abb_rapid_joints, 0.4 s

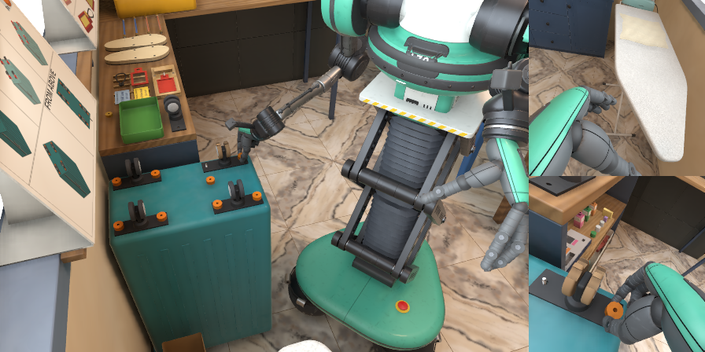R joints -31 7 13 119 -26 -94 125, 198 -436 732, 20 -16 -97, -61 -79 1, 10, tips 16 28 124, 15 62 125, 6 44 69, -10 40 61, -21 40 55. L joints 70 66 -57 135 -136 96 -34, 483 211 1109, 59 -40 -70, -36 -91 21, 96, tips 15 12 123, 21 -106 124, 4 -106 125, -13 -107 122, -28 -104 102. Torso joints 299. Base. Camera 944 231 1568, -58 -45 -68, -60 80 -2
T_ROB_R: MoveAbsJ [-30.8,7.3,12.7,119.1,-26.0,-94.1,124.9], vmax, fine, tool0;
T_ROB_R: g_MoveTo 9.9;
T_ROB_R: Set_thumb [16.2,27.9,124.4];
T_ROB_R: Set_index [15.4,61.6,124.6];
T_ROB_R: Set_middle [6.4,43.9,69.4];
T_ROB_R: Set_ring [-10.1,40.0,61.3];
T_ROB_R: Set_little [-21.0,40.1,55.4];
T_ROB_L: MoveAbsJ [70.1,65.5,-57.3,135.2,-136.2,96.5,-34.4], vmax, fine, tool0;
T_ROB_L: g_MoveTo 96.0;
T_ROB_L: Set_thumb [15.1,12.0,123.1];
T_ROB_L: Set_index [21.1,-105.6,124.2];
T_ROB_L: Set_middle [4.0,-106.2,125.3];
T_ROB_L: Set_ring [-12.6,-106.9,121.5];
T_ROB_L: Set_little [-28.1,-104.4,102.2];
Set_torso [299.2];
Set_base [0.0,0.0,0.0];

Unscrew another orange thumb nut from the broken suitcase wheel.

T_ROB_R: MoveAbsJ [-58.7,28.4,15.2,124.7,-15.3,-51.0,107.4], vmax, fine, tool0;
T_ROB_R: g_MoveTo 0.0;
T_ROB_R: Set_thumb [15.6,39.8,121.5];
T_ROB_R: Set_index [16.6,54.5,122.9];
T_ROB_R: Set_middle [6.4,43.9,66.4];
T_ROB_R: Set_ring [-10.1,41.0,58.3];
T_ROB_R: Set_little [-21.0,40.1,53.4];
T_ROB_L: MoveAbsJ [70.0,65.3,-57.5,135.1,-136.4,96.5,-34.3], vmax, fine, tool0;
Set_torso [300.1];
